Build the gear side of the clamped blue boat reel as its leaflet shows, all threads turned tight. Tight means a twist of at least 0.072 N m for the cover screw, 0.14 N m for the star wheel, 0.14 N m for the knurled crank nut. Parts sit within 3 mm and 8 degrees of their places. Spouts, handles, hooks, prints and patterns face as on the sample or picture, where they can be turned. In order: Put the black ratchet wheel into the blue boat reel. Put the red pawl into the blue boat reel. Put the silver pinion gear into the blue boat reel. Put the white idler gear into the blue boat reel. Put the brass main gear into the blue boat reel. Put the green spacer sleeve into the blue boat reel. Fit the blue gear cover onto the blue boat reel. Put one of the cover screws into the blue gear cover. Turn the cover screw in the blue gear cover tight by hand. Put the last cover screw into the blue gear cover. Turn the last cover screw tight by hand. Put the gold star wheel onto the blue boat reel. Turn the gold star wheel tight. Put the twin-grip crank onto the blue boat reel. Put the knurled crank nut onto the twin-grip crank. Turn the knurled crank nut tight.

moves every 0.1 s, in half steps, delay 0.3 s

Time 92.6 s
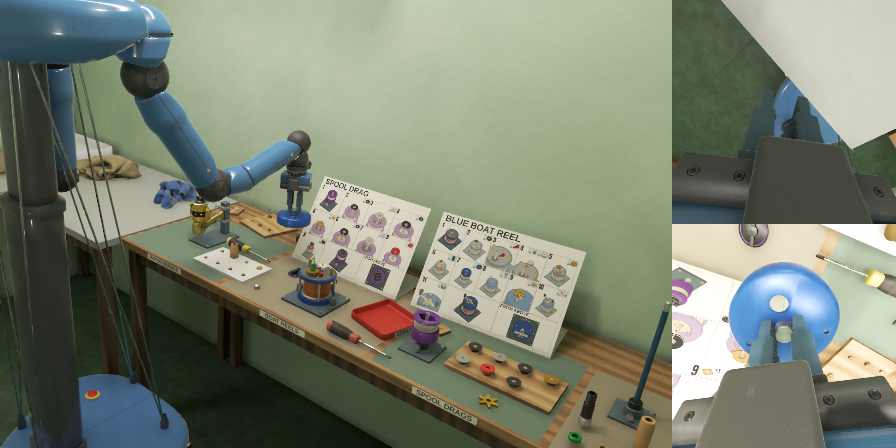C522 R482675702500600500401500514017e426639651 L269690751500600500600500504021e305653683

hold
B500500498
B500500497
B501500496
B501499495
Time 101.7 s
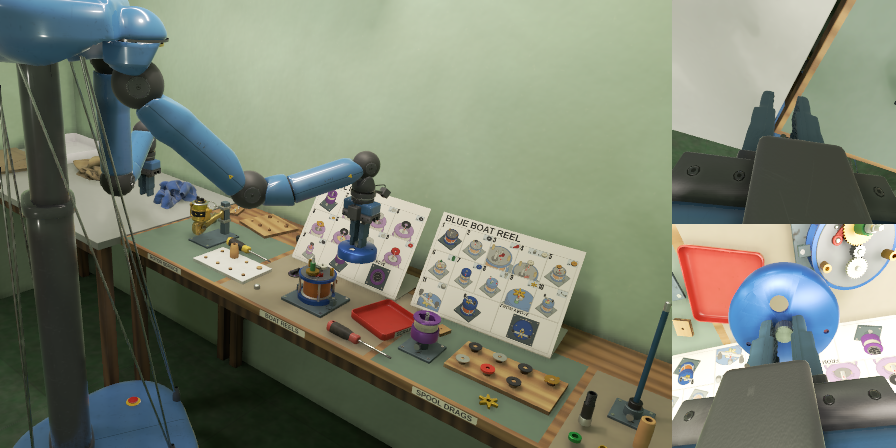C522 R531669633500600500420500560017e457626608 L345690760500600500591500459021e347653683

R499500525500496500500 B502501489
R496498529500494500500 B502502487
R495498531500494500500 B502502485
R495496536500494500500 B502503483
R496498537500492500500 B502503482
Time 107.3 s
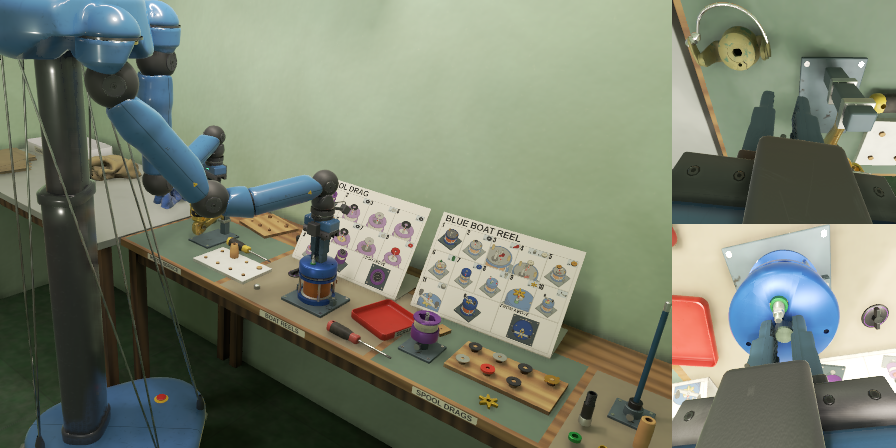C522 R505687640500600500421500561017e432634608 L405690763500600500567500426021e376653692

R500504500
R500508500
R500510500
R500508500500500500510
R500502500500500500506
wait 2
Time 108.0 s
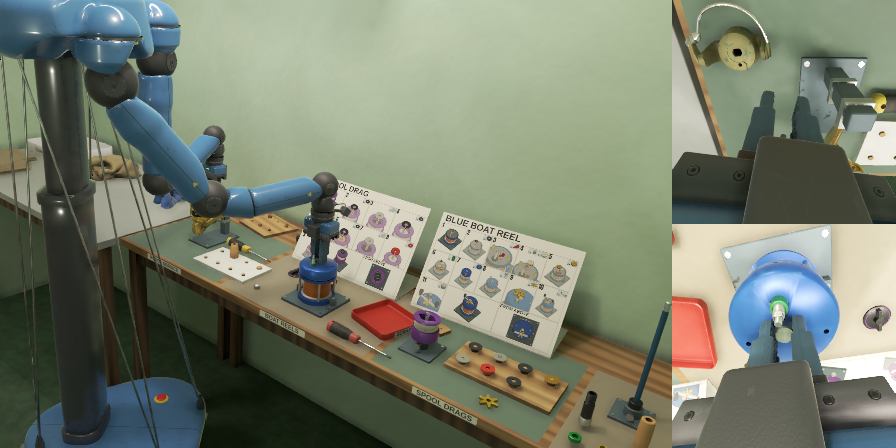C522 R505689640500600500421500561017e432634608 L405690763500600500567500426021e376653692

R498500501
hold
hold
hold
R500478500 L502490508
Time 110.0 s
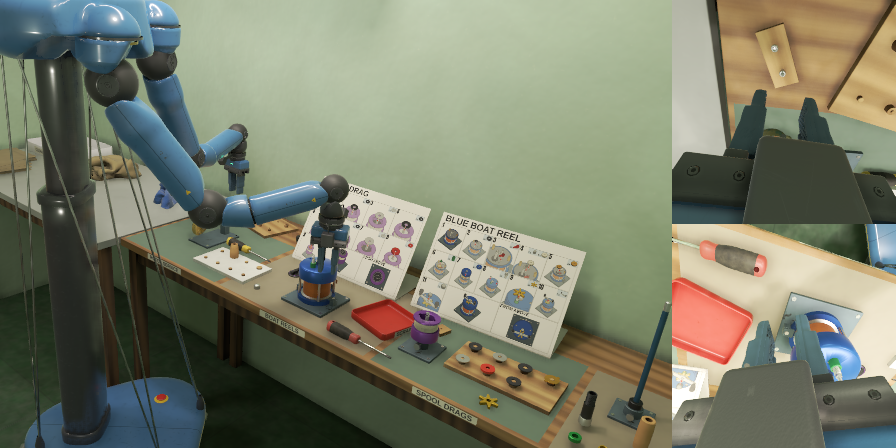C522 R511680607500600501401500516023e433636594 L419699806500600499576499435035e391643731

R434512416498450501500 L499520498
R424510425498450501500
R417508433498452501500
R413508439500454500500
R412506440500456500500
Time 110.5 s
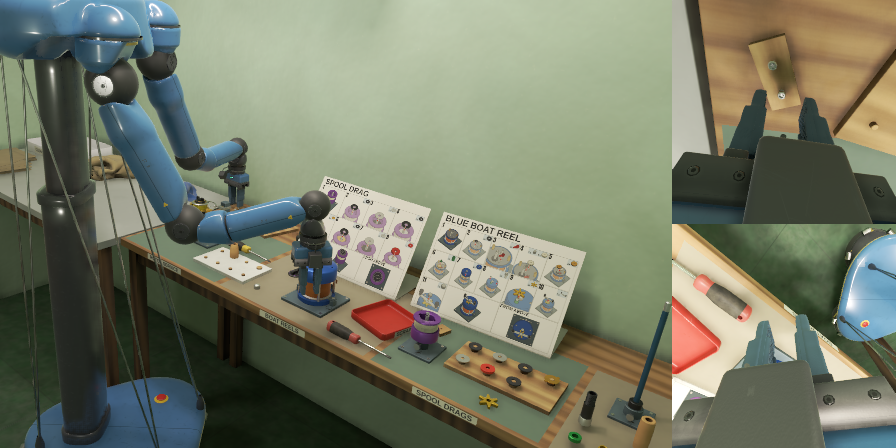C522 R500684586501600500403501475023e422644585 L419710805500600500577500437035e391643732

R410506441498456501500
R410506441499454503500
R412506440499454503500
R412506440498456501500
R411506443498456501500
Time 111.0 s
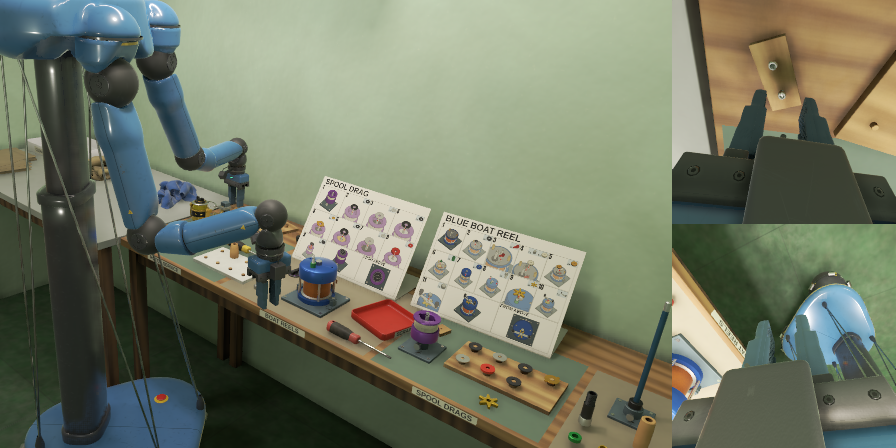C522 R473686567501600500426501432023e400651582 L419710806500600500577500437035e391643731

R416506445498458501500
R425508449500462500500
R448514465500474500500
R473518480498486501500
R489512492 L500500500
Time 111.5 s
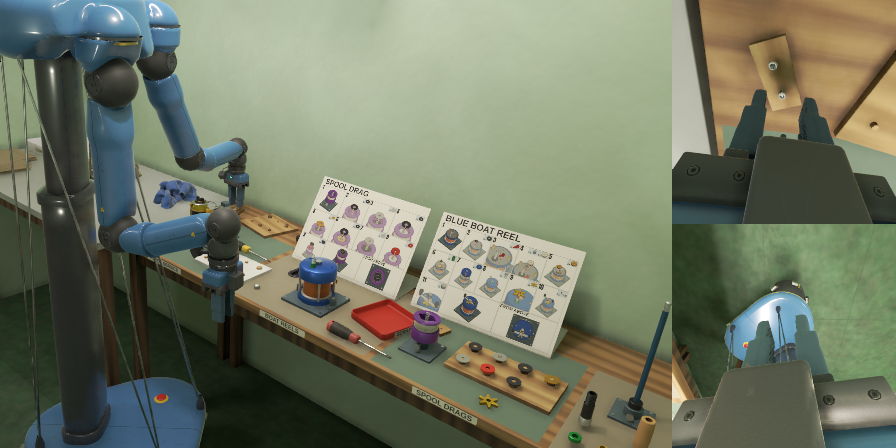C522 R451687553501600500457500410023e382653585 L419710806500600500577500437035e391643731

R498504496499498503500
hold
hold
L498512501500500500480
L496526502
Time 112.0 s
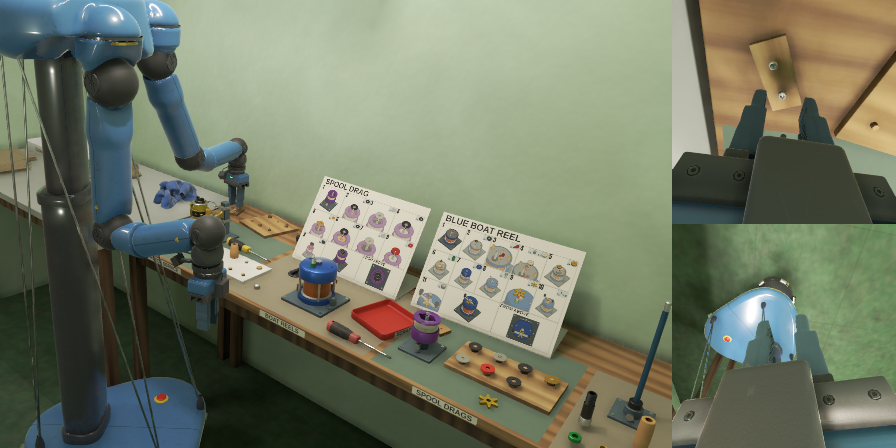C522 R443690547500600500470500405023e377653588 L419710806500600500577500437035e391643731

L498526501
L500522500
hold
R500500500
hold
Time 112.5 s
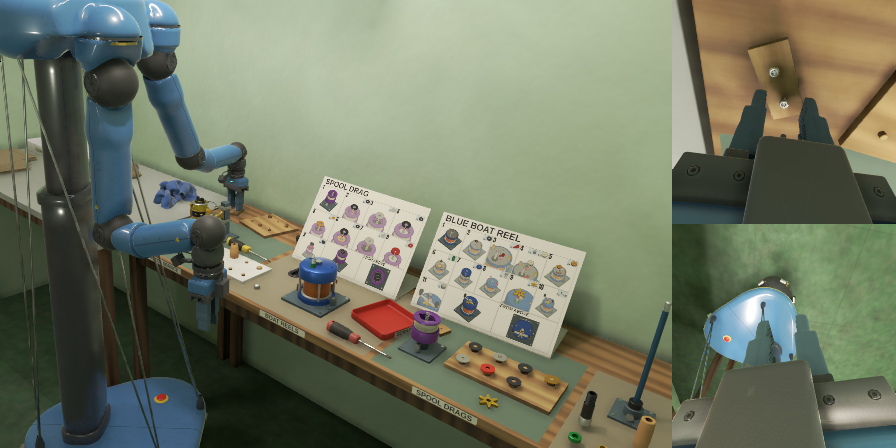C522 R443690547500600500470500405023e377653587 L419715806500600500577500437028e391642732

L499500498500500500485
hold
hold
hold
hold
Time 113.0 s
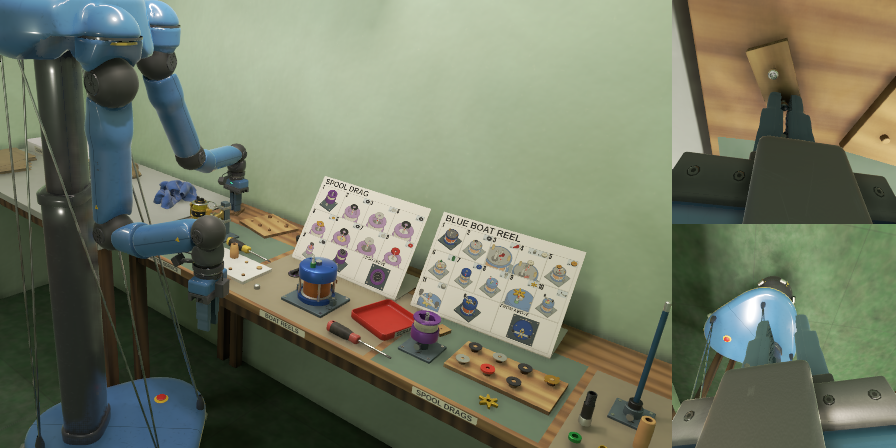C522 R443690547500600500470500405023e377653587 L419716806500600500577500437008e391642732

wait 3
L498502501
hold
hold
L498488501
L500472500
L501450502
L502432499
L503418496
L506416495
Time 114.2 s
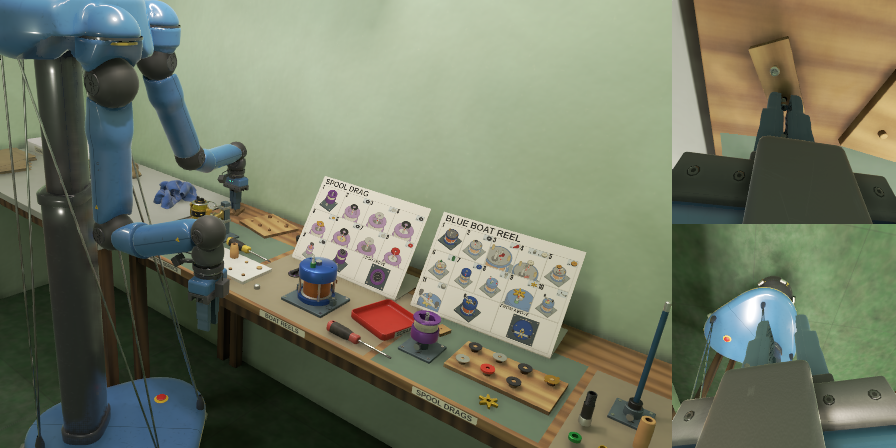C522 R443690547500600500470500405023e377653587 L419713806500600500577500437008e391643732

L511428490
L515446486
L519466480
L522480472
L529488453
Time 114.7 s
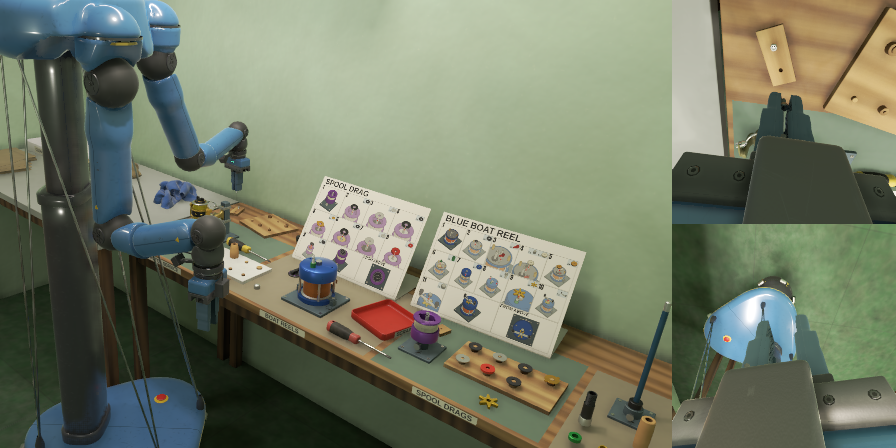C522 R443690547500600500470500405023e377653587 L420693804500600500577500437008e391643730

L535492434499502498500
L536494423501502497500
L536496418501502497500
L535498419
L536500421498502496500
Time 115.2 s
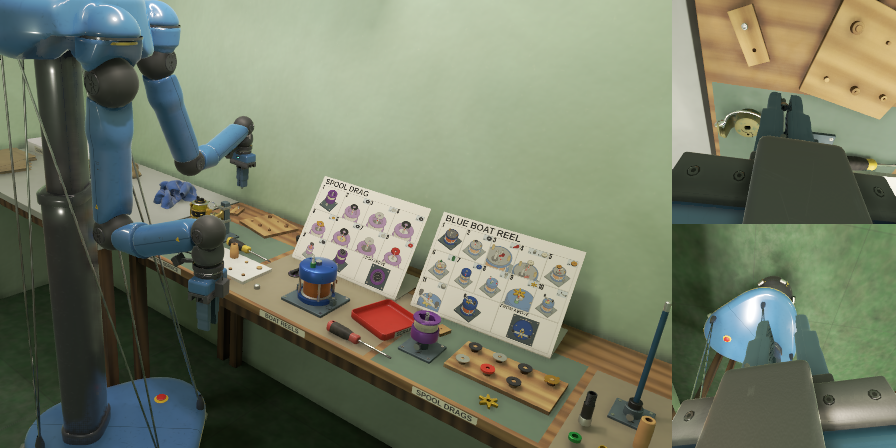C522 R443690547500600500470500405023e377653587 L427687793501600500577500436008e392646724

L536502421
L535500419499502498500
L535500419499502498500
L535500419498502496500
L535500419498502496500
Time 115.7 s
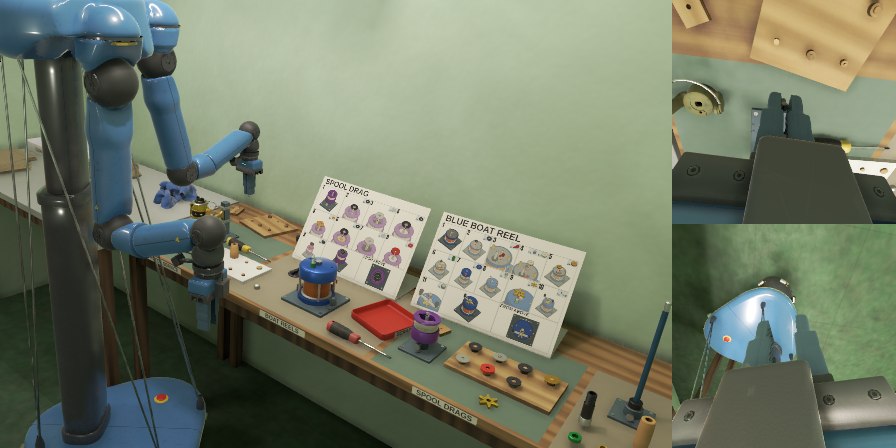C522 R443690547500600500470500405023e377653587 L437686771503600501576498435008e389650709

L535500419501502497500
L536500421501502497500
L534500422498504496500
L535498419
L535500419498502496500
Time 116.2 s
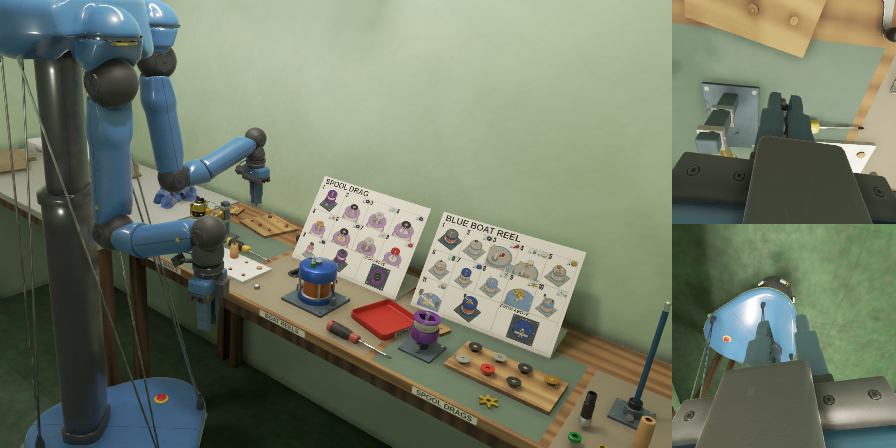C522 R443690547500600500470500405023e377653587 L447686748505600501575497434008e385652699

L536500421
L536500421501502497500
L535500419501502497500
L535500419498502496500
L537498420
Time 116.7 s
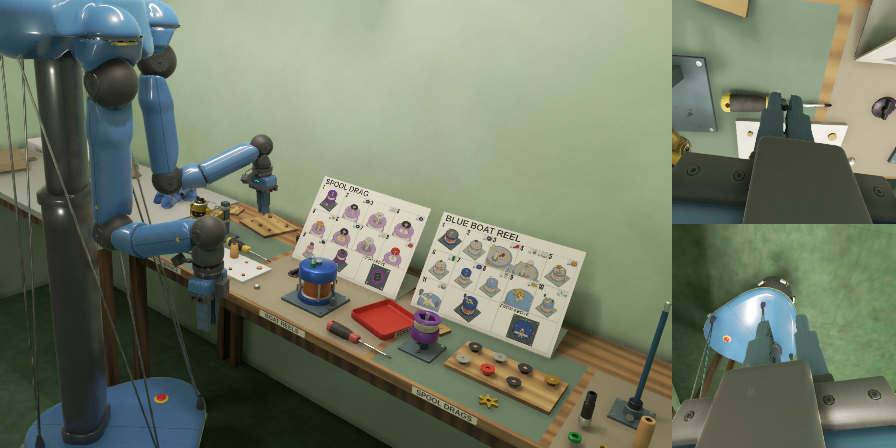C522 R443690547500600500470500405023e377653587 L456686725507600501573495432008e382653695

L538496422499504498500
L540496421
L543494422498502501500
L542492425
L544492426498502501500
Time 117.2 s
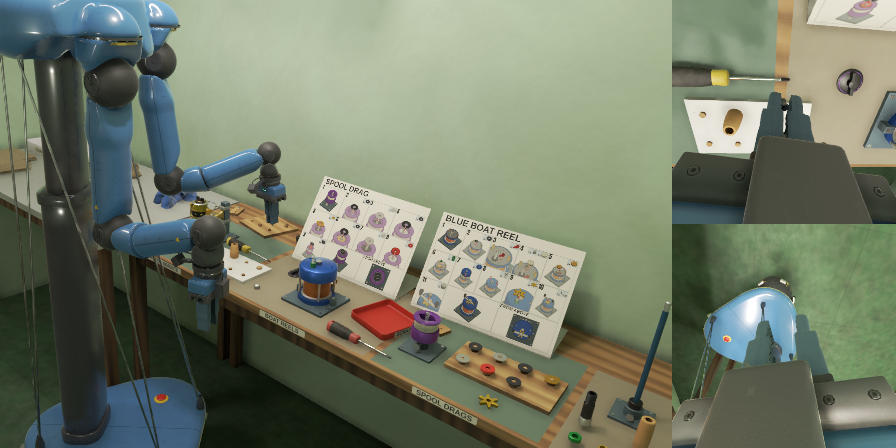C522 R443690547500600500470500405023e377653587 L466686703509600501571494430008e385652694

L544492426499504503500
L544490426
L545488428497502504500
L545488428497502504500
L545490428500502504500
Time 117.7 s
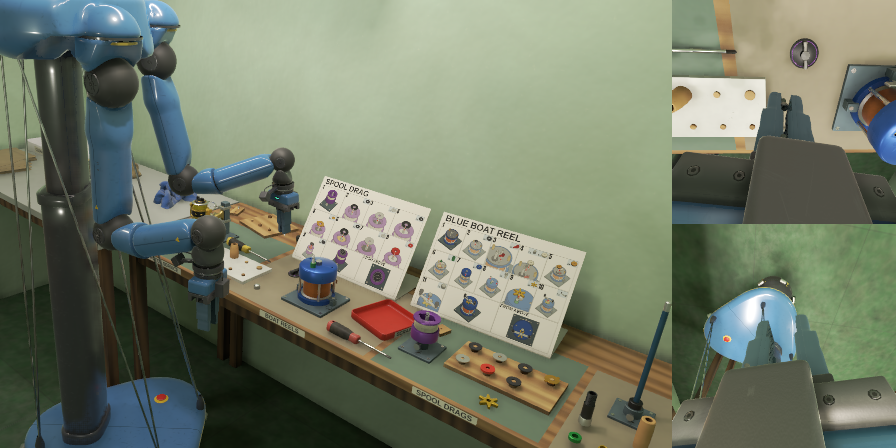C522 R443690547500600500470500405023e377653587 L476684683508600501570495429008e397650690

L544494430500502504500
L544500435499502503500
L542504440499502503500
L537510452500502504500
L529512464500500504500
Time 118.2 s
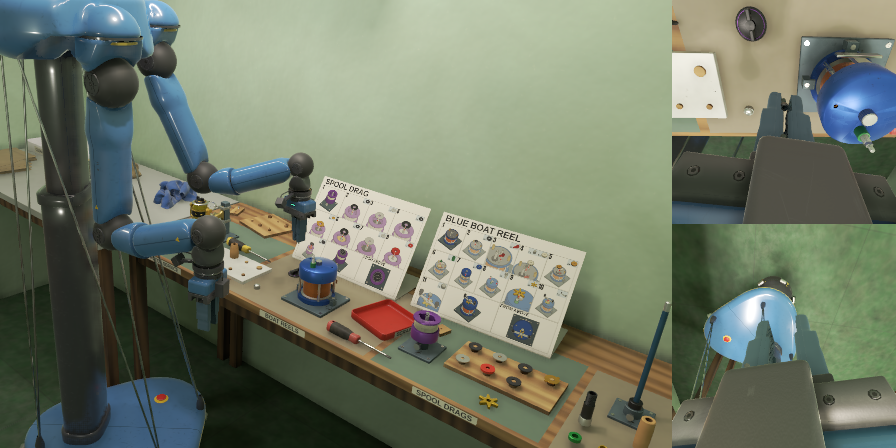C522 R443690547500600500470500405023e377653588 L490682661503600500569498427008e414644682

L516508482
L505502496
hold
hold
hold
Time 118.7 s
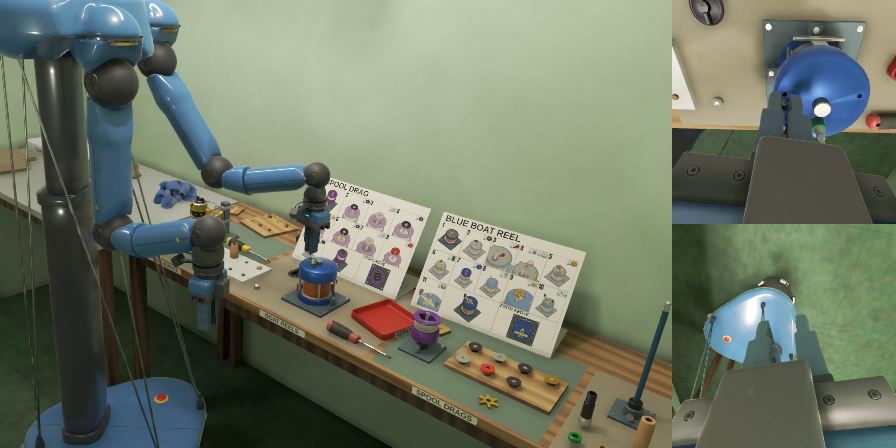C522 R443691547500600500470500405023e377653587 L499684649500600500568501427008e424637675

R500500500
L500504500
L500510500
L498512501
L500510500
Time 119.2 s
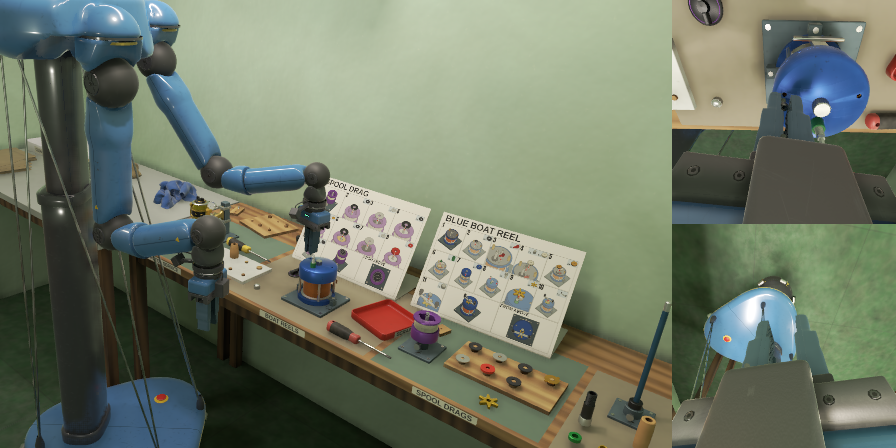C522 R443690547500600500470500405023e377653588 L499684649500600500568500427008e424637675

L500508500
L500508500
L500508500
L500508500
L500510500
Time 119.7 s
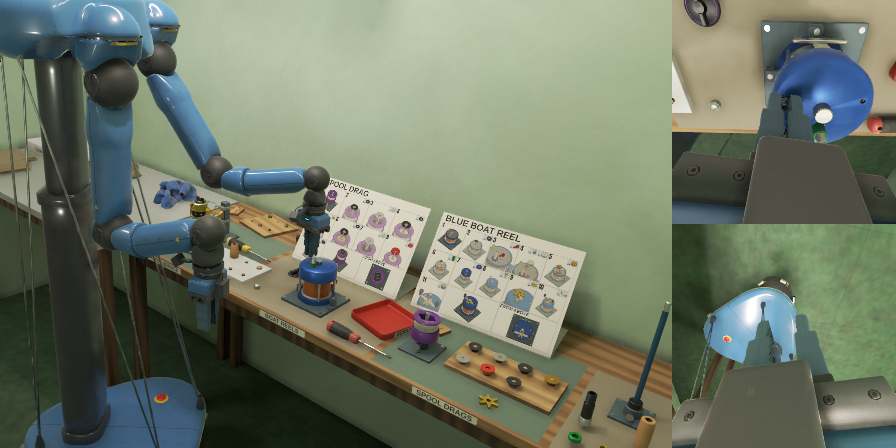C522 R443690547500600500470500405023e377653588 L499687649500600500568500427008e424637676

L500508500
hold
hold
hold
L500504500500530500500
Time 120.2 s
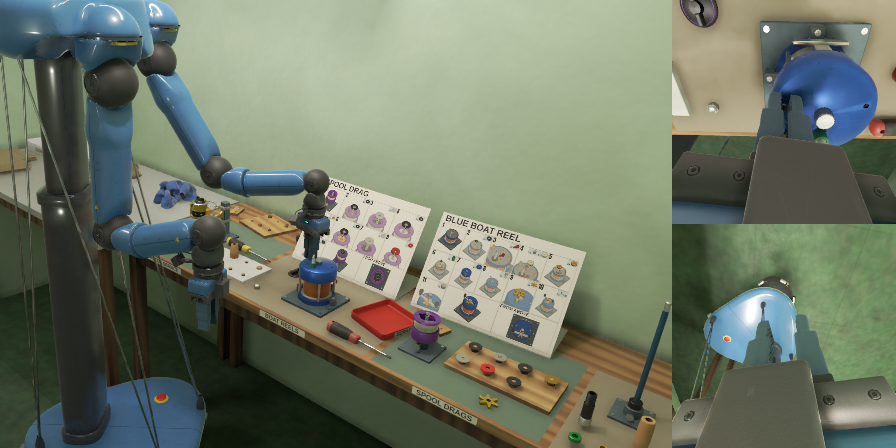C522 R443690547500600500470500405023e377653588 L499689649500600500568500427008e424638676

L500504500500564500500
L500504500500590500500
L500504500500606500500
L500502500501612502500
L500502500501614502500
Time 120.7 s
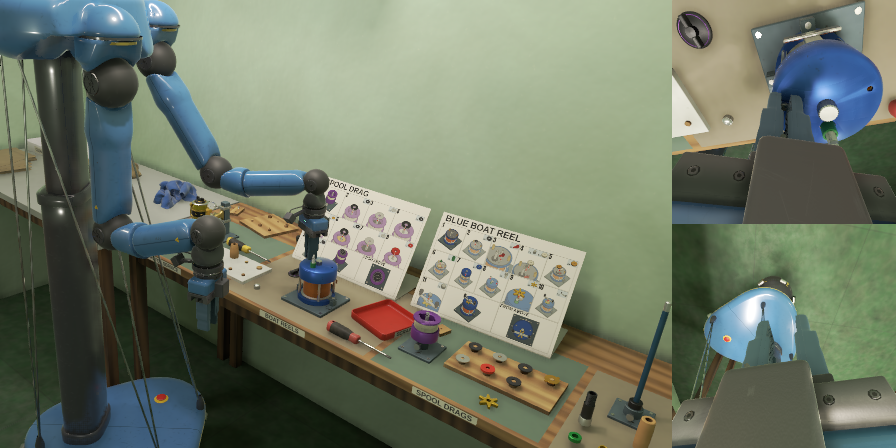C522 R443690547500600500470500405023e377653588 L499689649500600500542500409008e424638676

L500502500500614500500
L500502500500614500500
L500502500500614500500
L500502500500614500500
L498502501500612500500
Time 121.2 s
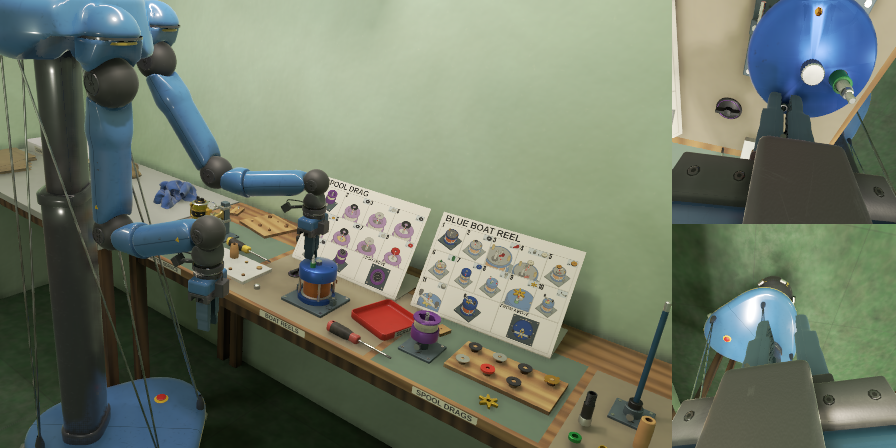C522 R443691547500600500470500405023e377653588 L499689649500600500450500414008e424638676

L498500501501614502500
L498500501501614502500
L498500501500606500510
L498500501498576501507
L498500501500542500500
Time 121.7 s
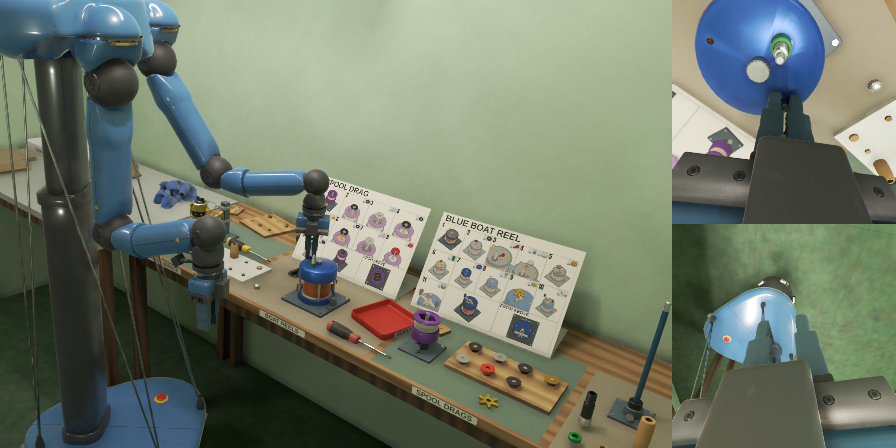C522 R443691547500600500470500405023e377653588 L499689649500600500401500515008e424638676

L498500501500518500500
hold
L500498500
hold
hold
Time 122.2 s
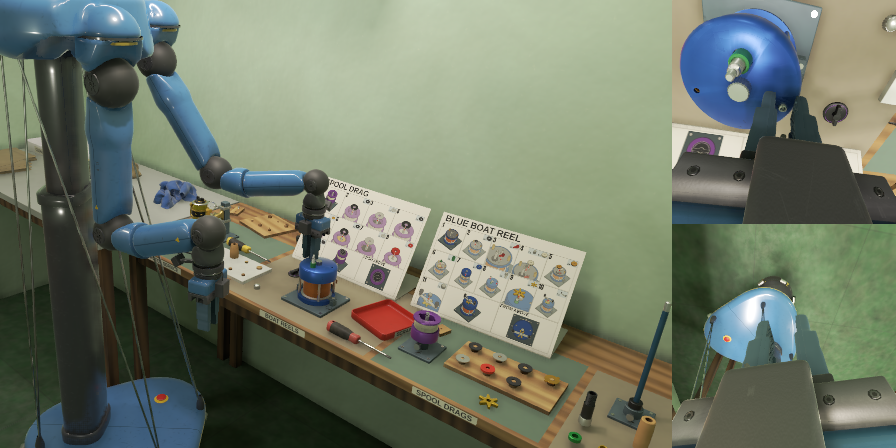C522 R443691547500600500470500405023e377653587 L498689649500600500421500561015e423638676

hold
L500490500
L498484501500500500485
L484488503
L469496506
L472502502
L485506496
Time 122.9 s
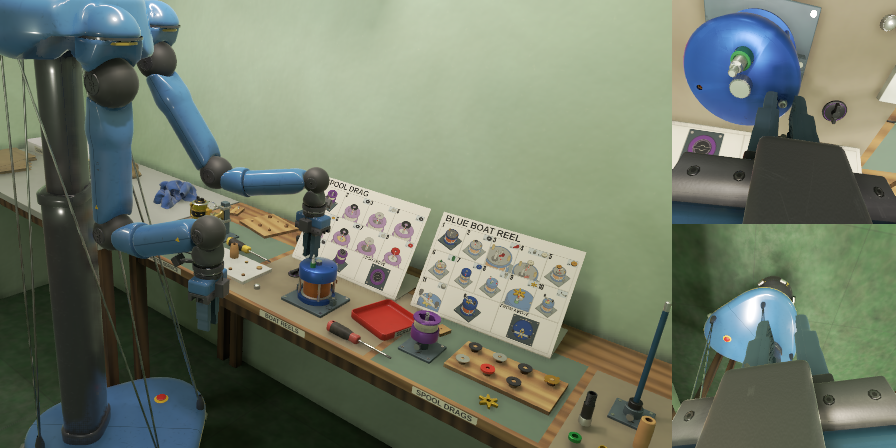C522 R443691547500600500470500405023e377653588 L498687649500600500420500560015e423638676

L494512496
L499514498
hold
L502502499
L507498497
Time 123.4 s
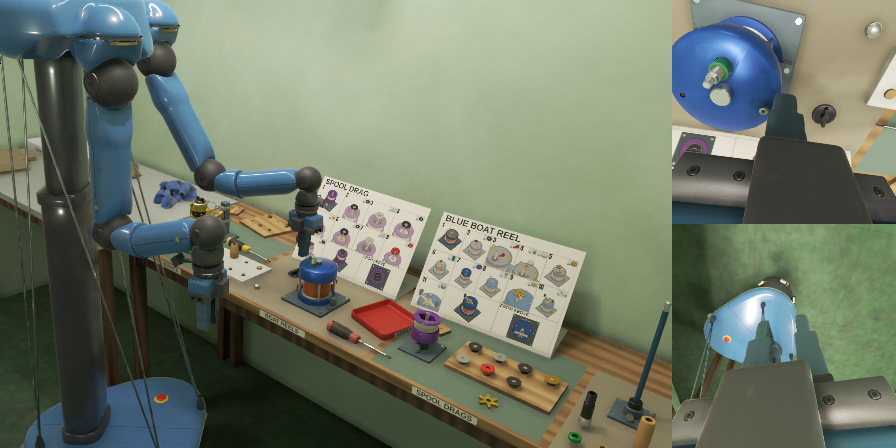C522 R443690547500600500470500405023e377653588 L493688649500600500420500561000e419641677

L511496495
L513498505
L518500516
L524500522
L522500523
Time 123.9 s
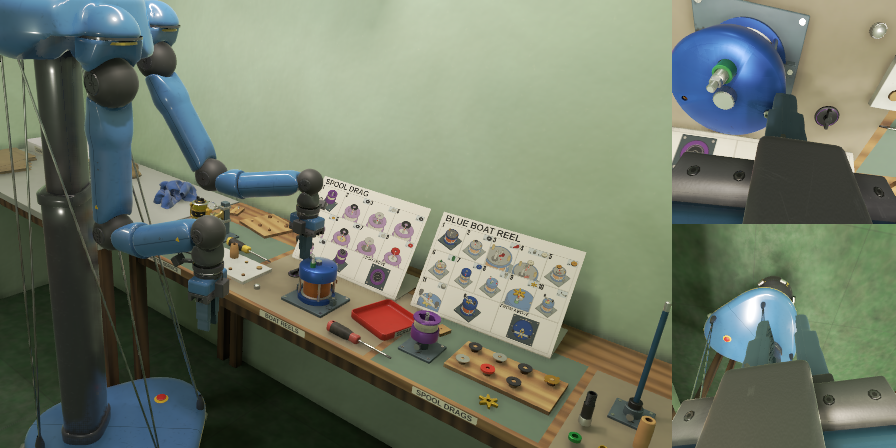C522 R443690547500600500470500405023e377653588 L494689649500600500420500560000e420640676

L511500519
L497500508
L480500485
L473498466
L484498472
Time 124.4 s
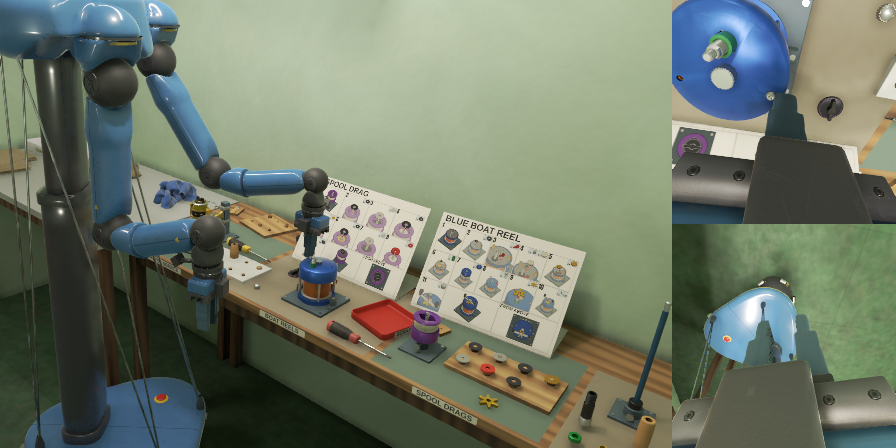C522 R443690547500600500470500405023e377653588 L498689653500600500420500561000e422639678

L503498488
L515500504
L519500517
L525500524
L523500525
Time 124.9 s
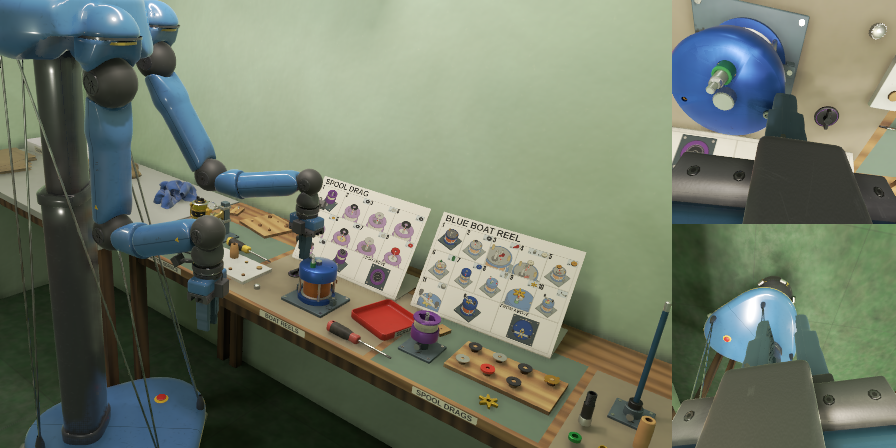C522 R443690547500600500470500405023e377653588 L494689649500600500420500560000e420640676

L510500517
L496500506
L481500487
L472500469
L484498472
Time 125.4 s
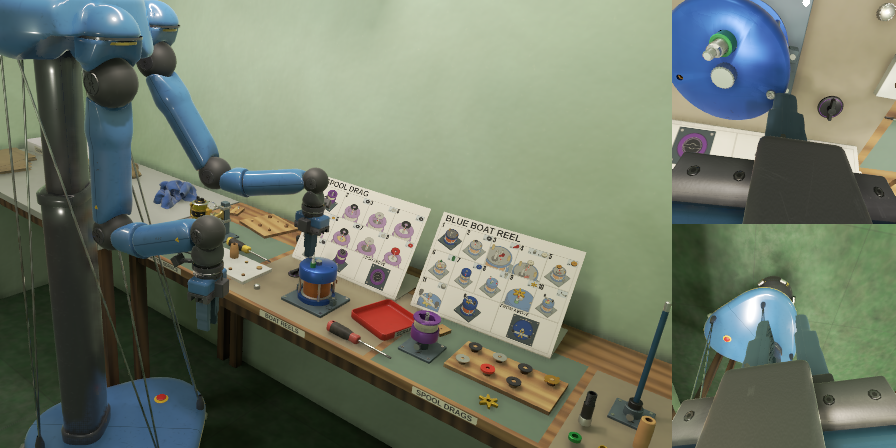C522 R443691547500600500470500405023e377653588 L498689653500600500420500561000e422639678

L505498487
L515498504
L519500517
L525500524
L522500523
